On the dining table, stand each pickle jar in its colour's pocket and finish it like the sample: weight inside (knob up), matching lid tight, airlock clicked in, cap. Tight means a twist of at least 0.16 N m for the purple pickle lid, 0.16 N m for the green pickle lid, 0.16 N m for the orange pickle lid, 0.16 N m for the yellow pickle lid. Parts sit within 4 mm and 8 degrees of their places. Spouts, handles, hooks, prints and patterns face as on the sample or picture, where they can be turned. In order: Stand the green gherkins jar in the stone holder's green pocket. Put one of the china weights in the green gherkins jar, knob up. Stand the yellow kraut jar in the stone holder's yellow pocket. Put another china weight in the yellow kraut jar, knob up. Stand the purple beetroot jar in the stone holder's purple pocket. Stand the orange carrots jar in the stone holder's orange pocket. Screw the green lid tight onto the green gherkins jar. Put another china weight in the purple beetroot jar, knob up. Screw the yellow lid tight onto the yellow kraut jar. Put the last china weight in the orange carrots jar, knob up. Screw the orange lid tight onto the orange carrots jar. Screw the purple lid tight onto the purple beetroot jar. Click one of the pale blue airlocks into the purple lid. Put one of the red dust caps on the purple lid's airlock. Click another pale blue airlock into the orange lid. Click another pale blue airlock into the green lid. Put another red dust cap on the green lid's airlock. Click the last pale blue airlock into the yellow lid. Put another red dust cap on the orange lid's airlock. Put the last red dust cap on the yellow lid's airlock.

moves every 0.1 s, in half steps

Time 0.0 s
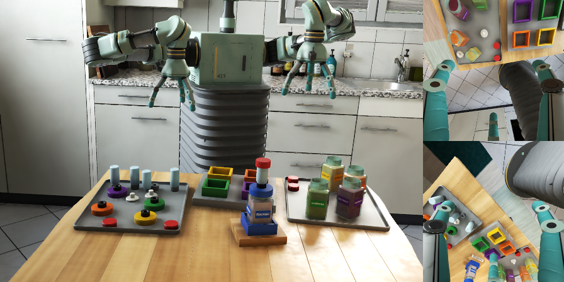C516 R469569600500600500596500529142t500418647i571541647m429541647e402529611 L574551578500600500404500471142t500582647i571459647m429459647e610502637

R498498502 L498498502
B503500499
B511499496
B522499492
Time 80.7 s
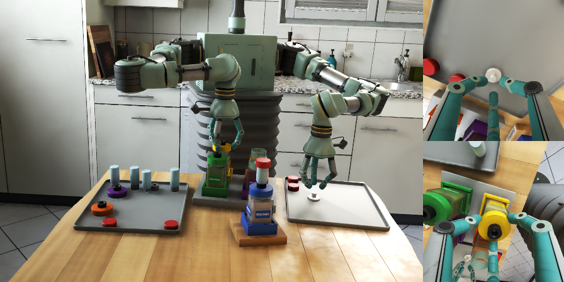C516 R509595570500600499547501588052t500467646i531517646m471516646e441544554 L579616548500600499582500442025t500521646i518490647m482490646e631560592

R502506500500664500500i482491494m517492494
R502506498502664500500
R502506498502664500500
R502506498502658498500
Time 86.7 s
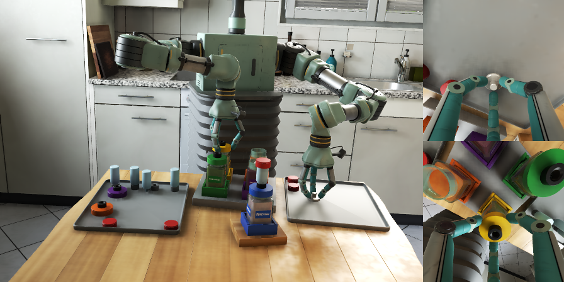C516 R509595570500600499400500507051t500469645i531516646m470518646e442527553 L579623548500600499582500442025t500521646i518490647m482490646e630564593

R500504498502648500500t500510497
R500504498502650500500
R500504500502648500500i482494495m515491495
R500506500502648500500
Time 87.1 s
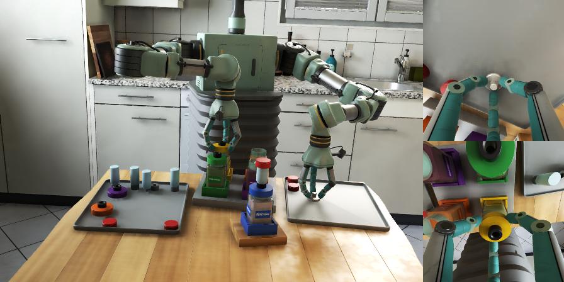C516 R509595570500600500431500573051t500469646i531516646m470518646e441533553 L579623548500600499582500442025t500521646i518490647m482490646e630564593

R502506500502648500500t500509497
R502506500500648500500
R502506500500650500500
R502506500500648500500
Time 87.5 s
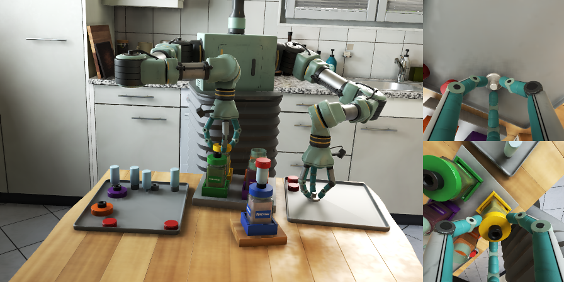C516 R509595570500600499499501600051t500469645i531516646m469517646e441540553 L579623548500600499582500442025t500521646i518490647m482490646e630564593

R504506501502648498500t500511497i480494494m517490494
R504506499502648498500
R504508499502648498500
R504508499502642498500m517491494
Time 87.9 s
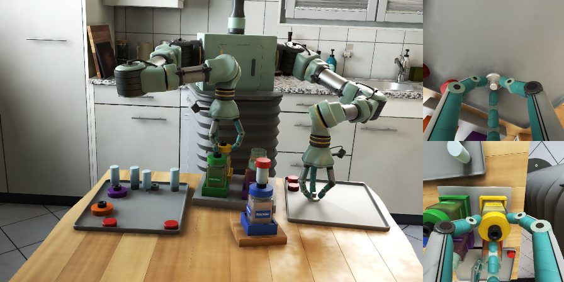C516 R509595570500600500568501574051t500469645i531515646m469517646e441547554 L579623548500600499582500442025t500521646i518490647m482490646e630564593

R504508499500608500500i482495494m517492494
hold
hold
Ri480498495m514490495
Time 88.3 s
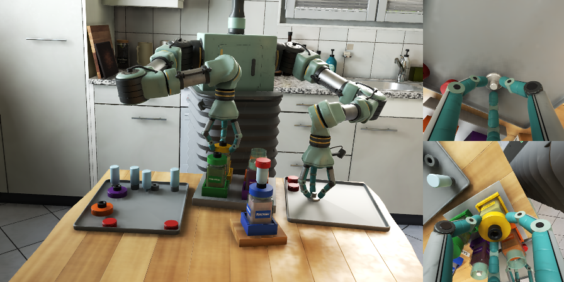C516 R509596570499600499593501537051t500469645i532514646m471518646e442551555 L579623548500600499582500442025t500521646i518490647m482490646e630564593

R504506501502504498500
hold
hold
R504506499502544498500
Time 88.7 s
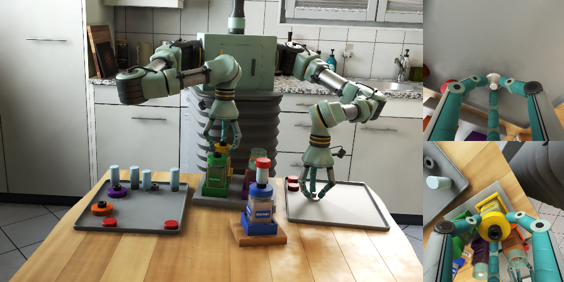C516 R509596570499600500594501535051t500469646i532514646m470518646e442551555 L579623548500600499582500442025t500521646i518490647m482490646e630564593

R504506499500578498500
R504506499500582500500t500511497i480499494m514489495
R504506499500558500500t500510497i479501494m512487495
Ri478506495m509483496
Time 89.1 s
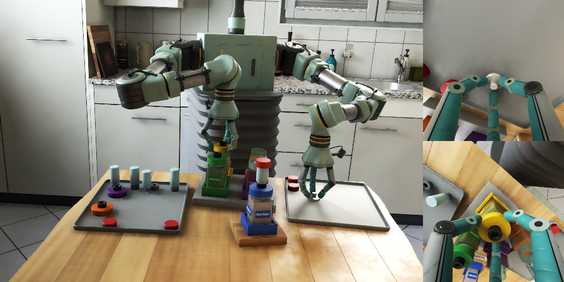C516 R508596570499600500600501506051t500468646i532510646m472523646e443555555 L579623548500600499582500442025t500521646i518490647m482490646e630564593

Ri481509496m508480495
Rt500509497i483510497m507479495
hold
Rt500507498i489504498m508487497 Lt500496500i496502500m503502500
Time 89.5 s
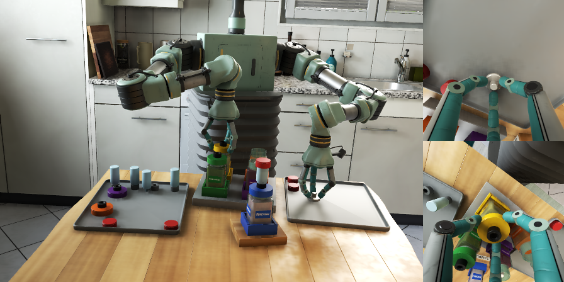C516 R509596570500600500600500499051t500468646i530509645m471523646e443555555 L579623548500600499582500442025t500520646i518490647m482490646e630564593

Rt500502500i496502500m502495500 Lt500495500i496503500m504502500
Rt500499500i501500500m500501500 Li496503500
Rt500498500i502501500m498501500 Lt500495500i495503500m504502500
Rt500498500i503502500m497501500 Lt500496500m504502500
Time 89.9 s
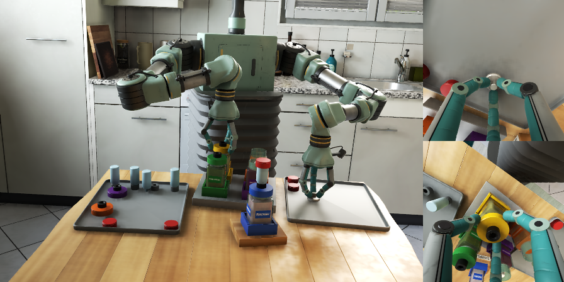C516 R509596570500600500600500498056t500465646i533509645m470525646e443555556 L579623548500600499582500442014t500514647i513493647m486492646e630564593

Rt500497500i503503500m496502500 Lm504502500
Rt500491500i506508501m493500500 Lt500497498i495503497m504503498
Rt500491500i505510501m494498500 Lt500492495i488507492m510506493
Rt500492500i503509501m495497500 Lt500489494i485509490m513508491
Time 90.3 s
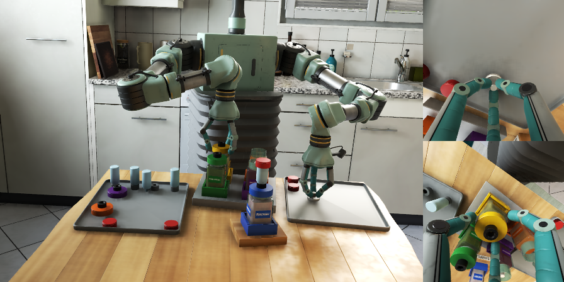C516 R509596570500600500600500498068t500457646i537516646m465525646e443556556 L579623548500600499582500442010t500513646i511494646m488494646e630564593

Rt500498500 Lt500490495i487508492m512506493
R500500498t500501500i500503500 L501502496t500487493i483510489m516508490
R500488498m499499500 L496490497t500486492i482510488m517509489
R499470496500498500500 L492474501
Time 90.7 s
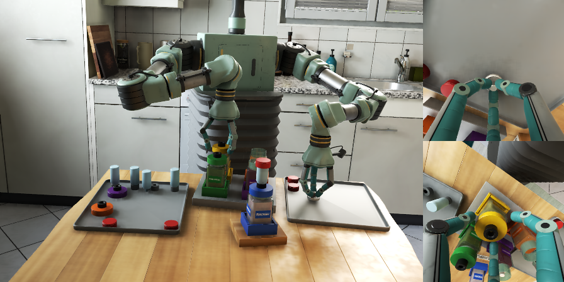C516 R509595570499600500600501497072t500456646i538521646m462522646e443555555 L579622548500600499582500442008t500512645i510494646m489494645e630564593

R484444485500482500500 L472446509i482511488m517510489
R462428471500458500500 L450422518i481511487
R430444449502422500500 L426402528t500486492m518511488
R400476432502392500500 L411394533502498498500
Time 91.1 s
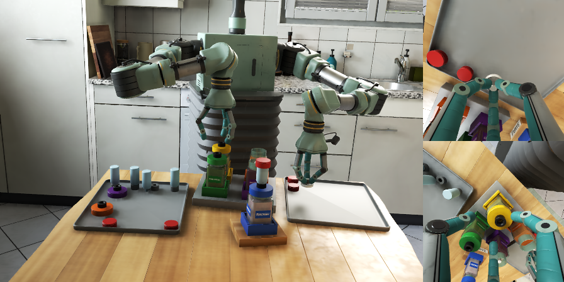C516 R505587567500600499599501513072t500456646i538522646m462522646e439547555 L574613550499600499582500442008t500512645i510494645m489494645e629559590

R382512420502370500500 L402390538
R373534415502360500500 L398390539
R372546410500356500500 L397390541
R372550410500356500500 L395396540
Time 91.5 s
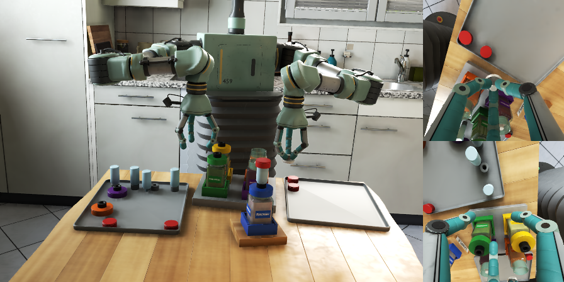C516 R485590554500600500563500577072t500456646i538522646m462522646e420540563 L557595557500600500582499443008t500512645i510494645m489494645e622551582

R372552410500354500500 L391420544
R372552410500354500500 L386446545e411458452
R371554412500356500500 L402474539e419472461
R375552413500358500500 L423492531
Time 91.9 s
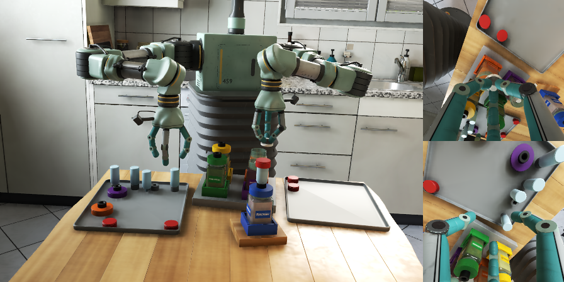C516 R466598541500600501496499600072t500456646i538522646m462522646e408537572 L541586563501600500582499443008t500512645i510494645m489494645e610544575

R377552415500360500500 L454502518
R379552416500360500500
R377552415498362500500
R377552413498362500500
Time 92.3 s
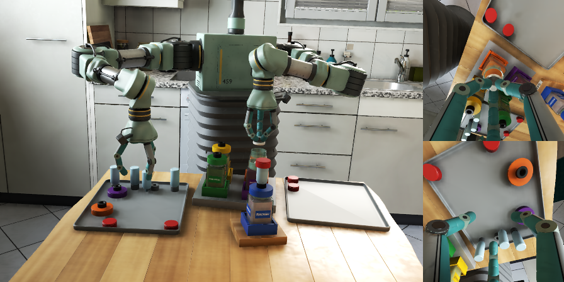C516 R448605529501600501433500574072t500456646i538522646m462522646e403536576 L537586565500600500582500443008t500512645i510494645m489494645e605544573

R379556416498364502500
R382560418498368502500
R400558432500388502500
R422548446500412502500
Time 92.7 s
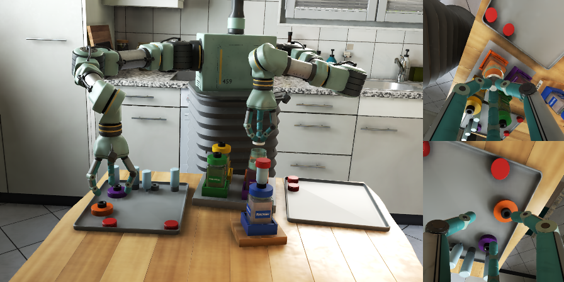C516 R431613518500600501402500519072t500456646i538522646m462522646e404538576 L537586565500600500582500443008t500512645i510494645m489494645e605544573

R451534465500444502500
hold
hold
R497504493500494500500
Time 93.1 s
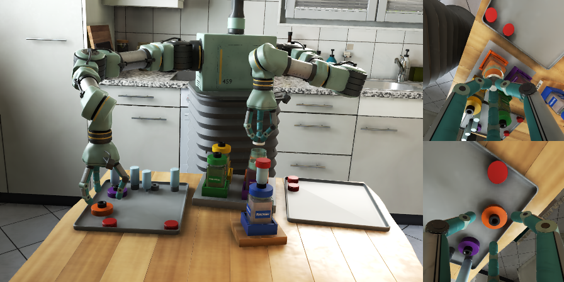C516 R427616515500600500400500501072t500456646i538522646m462522646e405539575 L537586565500600500582500443008t500512645i510494645m489494645e605544573

hold
hold
hold
R501510496 L502512498
R501520496 L502524498
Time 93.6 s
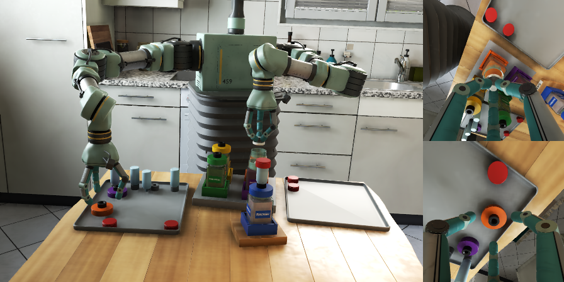C516 R427616515500600500400500500072t500456646i538522646m462522646e405539575 L537586565500600500582500443008t500512645i510494645m489494645e605544573

R501538496 L504538499
R501552494 L503548496
R501552494 L503548496
R501546494 L503544496
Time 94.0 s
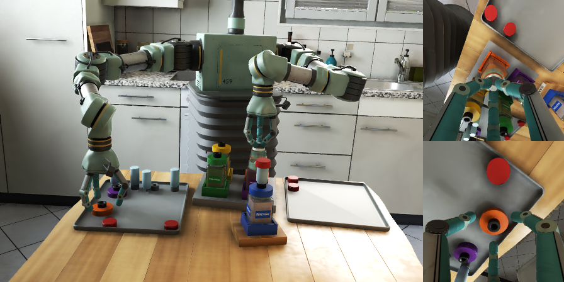C516 R427622515500600500400500500072t500456646i538522646m462522646e406542574 L537592565500600500582500443008t500512645i510494645m489494645e605548574

L502530498
hold
hold
hold
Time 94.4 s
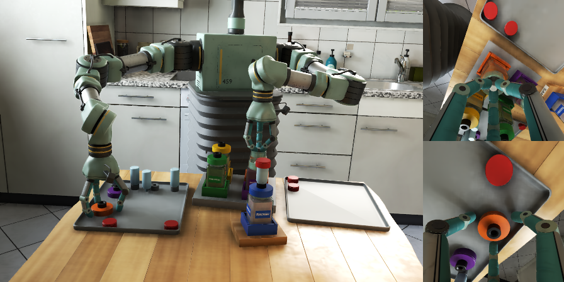C516 R427625515500600500400500500072t500456646i538522646m462522646e407544574 L537595565500600500582500443008t500512645i510494645m489494645e606550575

R501504496
hold
Rt500504500i496498500m503498500 Lt500489494i486509491m515508491
Rt500508500i494497500m506496500 L501500496t500496498i495503497m505503497
Rt500510499i488493498m512493498 L503494496t500501500i501500500m499500500
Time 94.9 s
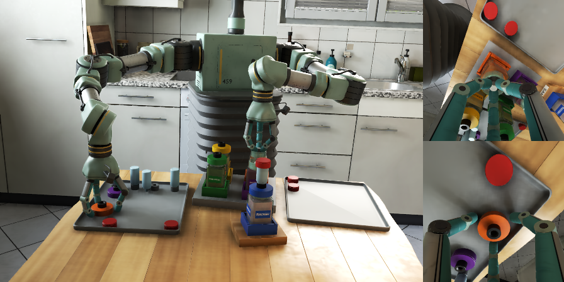C516 R427625515500600500400500500066t500459646i535520647m464521646e407544573 L537595565500600500582500443009t500512645i510494645m489494645e606550575

Rt500502500i498499500m502499500 L507482497t500502500i502499500m498499500
Rt500504500i497498500m504498500 L519472497t500503500i503498500m497498500
Rt500511498i487493497m513493497 L551464499t500504500i503498500m497498500
Rt500525491i470483486m530483486 L588462497t500513501i512493501m489493501
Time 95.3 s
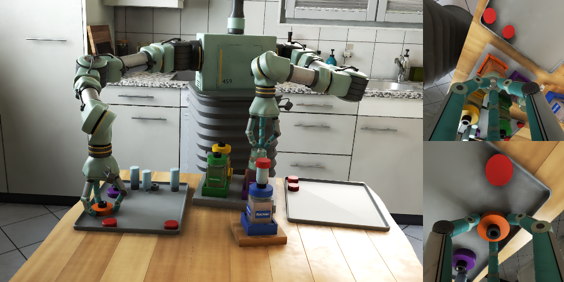C516 R427625515500600500400500500052t500466646i530517646m470517646e407544573 L540591565500600500582500443017t500517646i514492646m485492645e607547575

Rt500533484i460477474m539477475 L622466499t500516501i515491501m487492501
R502500498t500527488i466480480m534481481 L645472497t500513501
R508492499500498500500t500522491i471483485m529484486 L655478499t500507500m493496500
R519478505500492500500t500519493i474485488m526486488 L659480498t500503500m497498500
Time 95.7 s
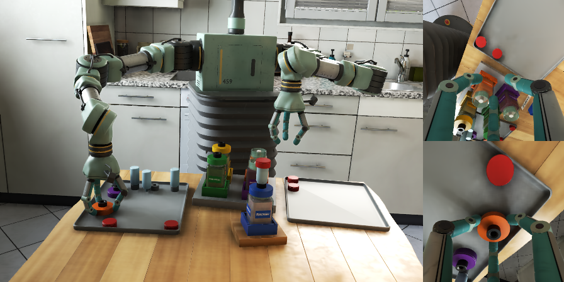C516 R427625515500600500400500500050t500467645i529517646m471517646e407544574 L561586565500600500582500443047t500532647i527484647m473484646e624543583

R544460516500480500500t500517494i476486490m524487490 L658482500
R572446529500468500500t500516495i477487491m523487491 L660482500500500500500
R599436540500456500500i478488491m522488491 L660482500
R615432549500450500500t500515495i479488491m521488492 L662480500
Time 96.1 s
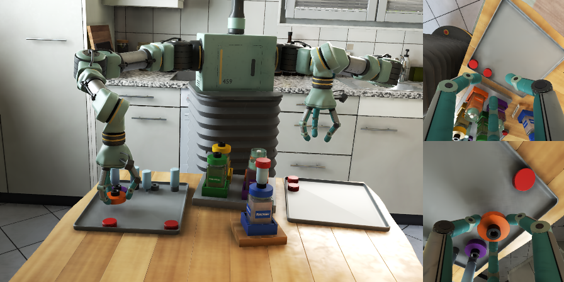C516 R437617519500600500401500485051t500467646i529517646m470517646e406540574 L584583565500600500582500443049t500533647i528484647m472484646e641539596

R623428552500446500500i479489492m520489492 L661482498
R624428554502444500500t500514495i480489492 L660482500
R626428555502444500500 L657482499
R626430555502442500500 L649482498
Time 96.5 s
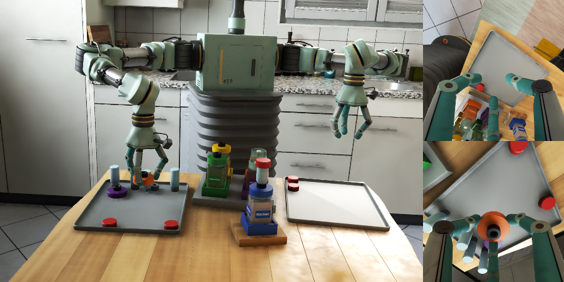C516 R456606528500600500409500458051t500467646i529517646m470517646e407534573 L607580566500600500582500443049t500533647i528484647m472484646e653534611

R626430555500444500500 L622486497
R626430555502444500500 L592490498
R626428555502444500500 L555496498
R626430555502442500500
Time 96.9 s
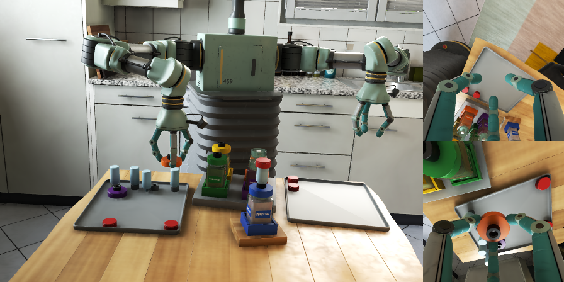C516 R474595536499600500425499434051t500467646i529517646m470517646e414528567 L621578566500600500582500443049t500533647i528484647m472484646e658532620

R628432557502442500500
R628438557502442500500
R634452560500440498500
R636470560500440498500
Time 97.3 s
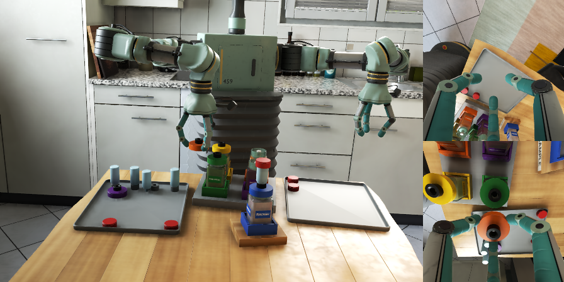C516 R493586545499600500448499415051t500467646i529517646m470517646e425522561 L622578566500600500582500443049t500533647i528484647m472484646e658532621

R641486563500438498500
R641498562502436500500
R643504562502436500500
R643506562502436500500
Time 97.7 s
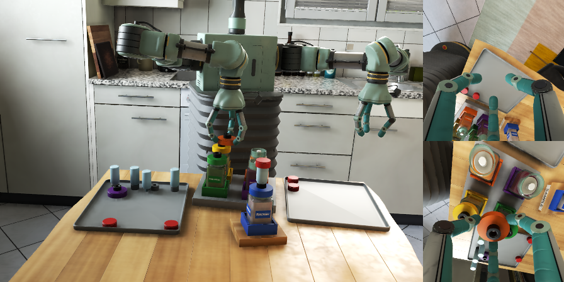C516 R514584554499600500478500402051t500467646i529517646m470517646e443519554 L622578566500600500582500443049t500533647i528484647m472484646e658532621

R639508561502438498500
R630506559500442498500
R605506549500452498500
R579504536500464498500
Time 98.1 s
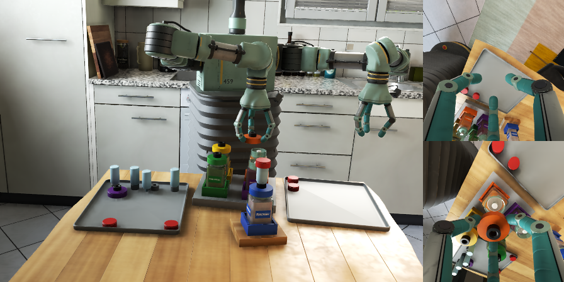C516 R533585563499600500506500400051t500467646i529517646m470517646e463518550 L622578566500600500582500443049t500533647i528484647m472484646e658532621

R548504519500478498500
R525504508
hold
hold
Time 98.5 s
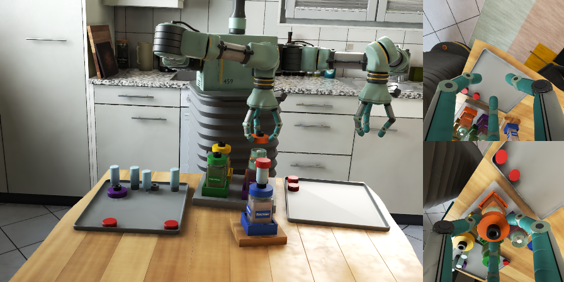C516 R537585565500600500513500401051t500467646i529517646m470517646e469518550 L622578566500600500582500443049t500533647i528484647m472484646e658532621

hold
hold
R499506496500480500500
R499512496500458500500
R499522496500422500500t500515495i479489491m521490492
